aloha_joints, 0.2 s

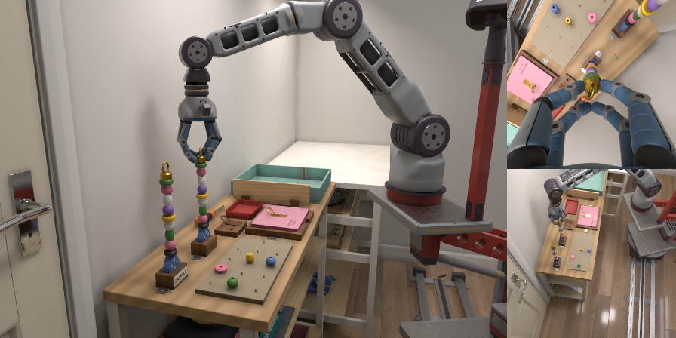R joints -10 37 72 0 70 -8, 940 116 1036, 0 0 -100, 95 32 0, 18, tips 18 -16 146, 18 18 147, -18 6 143, -18 -7 143. Torso joints 381. Base. Camera 899 1130 1243, -9 -97 -24, -100 10 -1
[-0.177, 0.649, 1.260, 0.001, 1.229, -0.148, 0.14, 0.018, -0.016, 0.146, 0.018, 0.018, 0.147, -0.018, 0.006, 0.143, -0.018, -0.007, 0.143, 0.381, 0.000, 0.000, 0.000]

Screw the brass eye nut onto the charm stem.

[-0.181, 0.624, 1.304, -0.001, 1.210, 0.389, 0.02, 0.018, -0.007, 0.143, 0.018, 0.005, 0.143, -0.018, 0.003, 0.142, -0.018, -0.003, 0.142, 0.381, 0.000, 0.000, 0.000]
